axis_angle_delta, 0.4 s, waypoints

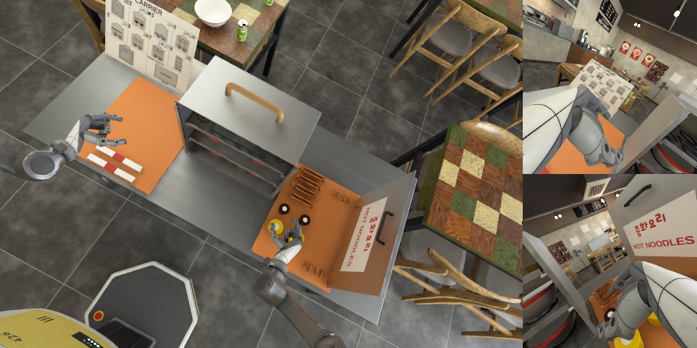R 626 -351 142, 71 55 -45, 65 -76 9, 40, tips 12 12 134, 16 89 135, 7 47 80, -11 43 71. L 605 259 277, 63 -63 -46, -71 -71 0, 40, tips 12 -12 134, 16 -90 136, 7 -47 80, -11 -43 71. Base. Camera 382 -204 1077, 37 1 -93, 44 -88 17

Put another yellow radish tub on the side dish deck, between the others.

right position: -3.0 -11.3 -6.1; rotation: -0.02 0.22 0.97 2.1; gripper: 3.9; thumb: 0.0 -0.1 0.0; index: 0.0 0.0 0.0; middle: 0.0 0.0 0.0; ring: 0.0 0.1 0.0
left position: 0.0 0.0 0.0; thumb: 0.0 0.0 0.0; index: 0.0 0.0 0.0; middle: 0.0 0.0 0.0; ring: 0.0 -0.1 0.0
base: 0.0 0.0 0.0
